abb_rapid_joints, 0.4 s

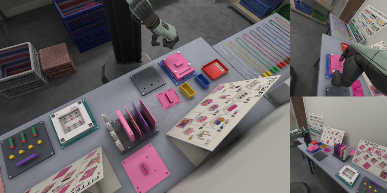R joints -16 -7 110 34 -89 -67, 382 213 131, 0 -1 -100, 5 100 -1, 24, tips 22 26 129, 22 86 130, 8 53 89, -13 48 79. Torso joints 819. Base. Camera 988 53 770, -45 5 -89, 9 100 1
MoveAbsJ [-16.2,-7.1,109.7,34.0,-89.1,-67.3], vmax, fine, tool0;
g_MoveTo 24.0;
Set_thumb [22.2,26.1,128.9];
Set_index [22.3,85.6,130.3];
Set_middle [8.2,52.7,88.6];
Set_ring [-13.3,48.4,78.9];
Set_torso [819.0];
Set_base [0.0,0.0,0.0];

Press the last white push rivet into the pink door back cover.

MoveAbsJ [-15.4,-8.8,118.0,34.4,-95.5,-64.0], vmax, fine, tool0;
g_MoveTo 24.6;
Set_thumb [22.3,25.5,129.3];
Set_index [22.6,85.8,130.2];
Set_middle [8.2,52.7,89.8];
Set_ring [-13.3,48.4,79.7];
